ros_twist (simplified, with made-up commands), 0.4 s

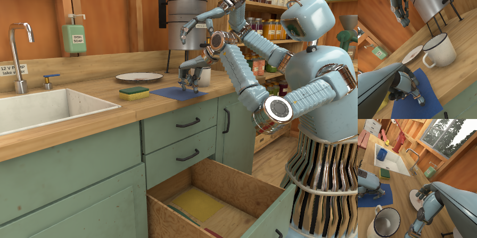R 588 -136 1073, 0 0 -100, 100 0 0, 108, tips 16 23 126, 25 155 127, 7 155 127, -11 156 122, -28 156 103. L 636 34 897, 1 -1 -100, -69 72 -1, 21, tips 16 -57 128, 16 -121 127, 6 -69 81, -9 -63 72, -21 -61 62. Camera 707 1047 1113, -2 -95 -32, -100 3 0

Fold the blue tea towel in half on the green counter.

right_twist: {linear: {x: 0.000, y: 0.000, z: 0.000}, angular: {x: 0.00, y: 0.00, z: 0.00}}
right_gripper: {position: 0.108}
right_thumb: {thumb_x: 0.000, thumb_y: 0.000, thumb_z: 0.000}
right_index: {index_x: 0.000, index_y: 0.000, index_z: 0.000}
right_middle: {middle_x: 0.000, middle_y: 0.000, middle_z: 0.000}
right_ring: {ring_x: 0.000, ring_y: 0.000, ring_z: 0.000}
right_little: {little_x: 0.000, little_y: 0.000, little_z: 0.000}
left_twist: {linear: {x: -0.007, y: 0.060, z: 0.045}, angular: {x: -0.19, y: -0.21, z: 0.02}}
left_gripper: {position: 0.012}
left_thumb: {thumb_x: 0.003, thumb_y: -0.016, thumb_z: -0.001}
left_index: {index_x: -0.001, index_y: 0.012, index_z: 0.000}
left_middle: {middle_x: 0.000, middle_y: 0.000, middle_z: 0.000}
left_ring: {ring_x: 0.000, ring_y: 0.000, ring_z: -0.003}
left_little: {little_x: 0.000, little_y: 0.000, little_z: 0.000}
